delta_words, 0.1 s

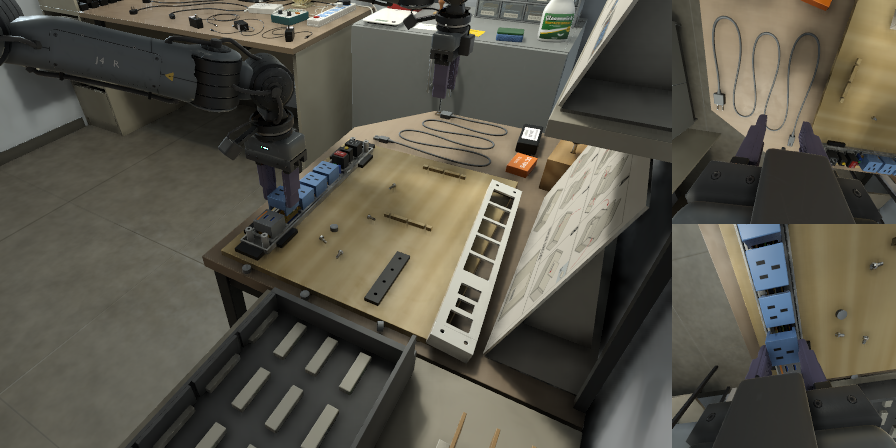R -112 460 659, 0 100 0, 86 0 -52, 39. L 228 388 954, 0 100 0, -51 0 -86, 47. Base. Camera 531, -2 63 78, 100 3 0

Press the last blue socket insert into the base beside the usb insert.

R down 11 tipaway 0 close 39 B500500500
